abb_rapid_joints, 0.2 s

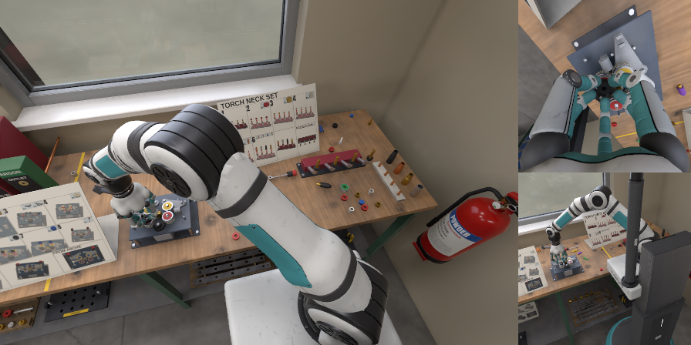R joints -48 42 87 0 50 129, 463 452 982, 0 0 -100, 17 -99 0, 30, tips 0 -23 146, 22 -7 146, 14 19 146, -13 20 147, -22 -7 147. Torso joints 763. Base. Camera 15 174 1701, 59 -14 -80, -23 -97 0
MoveAbsJ [-48.3,42.4,87.5,-0.2,50.0,128.6], vmax, fine, tool0;
g_MoveTo 30.4;
Set_thumb [0.0,-22.5,146.2];
Set_index [21.5,-6.8,146.2];
Set_middle [13.9,18.8,146.3];
Set_ring [-13.1,19.8,147.0];
Set_little [-21.7,-7.4,146.7];
Set_torso [763.2];
Set_base [0.0,0.0,0.0];

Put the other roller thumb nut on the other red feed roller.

MoveAbsJ [-45.7,40.0,88.7,0.0,51.0,126.5], vmax, fine, tool0;
g_MoveTo 32.9;
Set_thumb [0.0,-24.7,146.2];
Set_index [23.4,-7.8,146.2];
Set_middle [14.8,19.7,146.3];
Set_ring [-14.2,20.1,146.1];
Set_little [-23.6,-7.5,146.7];
Set_base [-0.1,-0.1,0.0];
